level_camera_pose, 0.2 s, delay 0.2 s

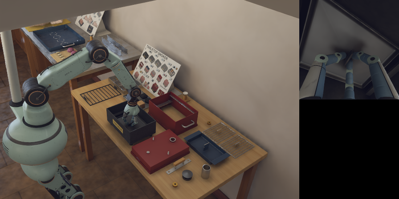R -96 1253 1495, -8 100 -5, -58 0 81, 14, tips 0 -17 144, 12 8 146, -11 7 144. Base. Camera 1301, 1 58 82, 100 -2 0
R476813624492600495442500581014t500500500i500500500m500500500 B500500500

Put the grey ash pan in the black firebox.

R476810624492600495442500581028t500493502i503500500m495501501
